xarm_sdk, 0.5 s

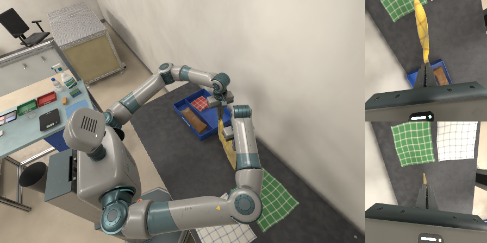R 639 -83 304, 0 0 -100, -99 11 0, 3. L 662 130 305, 1 0 -100, -99 11 -1, 3. Base. Camera 320 -497 1150, 12 63 -77, 93 -35 -13
right.set_servo_cartesian([638.6, -83.2, 304.3, 180.0, 0.1, -96.5])
right.set_gripper_position(19)
left.set_servo_cartesian([661.9, 129.7, 304.7, -179.6, 0.3, -96.2])
left.set_gripper_position(20)
base.move(0.0, 0.0, 0.0)

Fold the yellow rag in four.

right.set_servo_cartesian([674.5, -88.8, 304.2, 180.2, -0.1, -80.3])
right.set_gripper_position(35)
left.set_servo_cartesian([637.0, 123.1, 304.7, -179.9, 0.0, -80.1])
left.set_gripper_position(0)
base.move(0.0, -0.1, 0.0)
